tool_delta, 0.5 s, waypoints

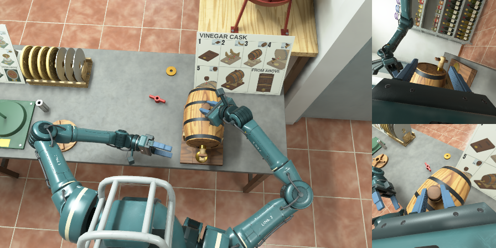R 79 1119 496, -51 71 49, 69 -1 73, 32. L -70 1231 346, 96 1 -27, -2 100 -3, 78. Base. Camera 1377, 0 93 36, 100 0 0

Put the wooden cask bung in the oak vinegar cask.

R496500504500500500524 L499500501500500500500 B500500500
